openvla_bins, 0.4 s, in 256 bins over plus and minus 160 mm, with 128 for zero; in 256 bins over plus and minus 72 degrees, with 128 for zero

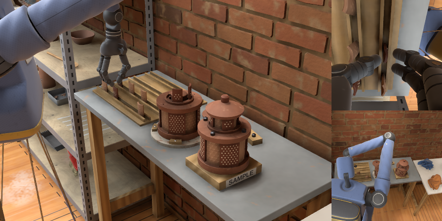R -208 -126 1879, -2 91 42, -82 22 -52, 19, tips 0 -22 177, 15 20 178, -15 20 178. Base. Camera 826, -3 -89 -45

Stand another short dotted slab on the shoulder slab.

126 119 145 127 114 121 33 128 128 128 128 128 128 128 128 128 128 128 128
